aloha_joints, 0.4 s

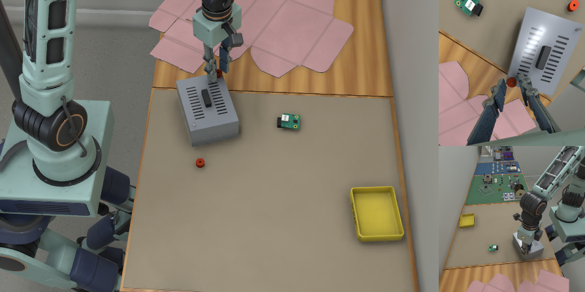R joints -57 12 -20 116 5 53 75, 348 251 93, 0 0 -100, -66 -75 0, 29. Torso joints 238. Base. Camera 417 -712 1176, -4 56 -82, 100 6 -1
[-0.988, 0.212, -0.357, 2.017, 0.090, 0.928, 1.310, 0.21, 0.238, 0.000, 0.000, 0.000]

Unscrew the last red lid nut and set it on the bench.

[-1.041, 0.211, -0.416, 2.024, 0.106, 0.919, 1.832, 0.00, 0.238, 0.000, 0.000, 0.000]
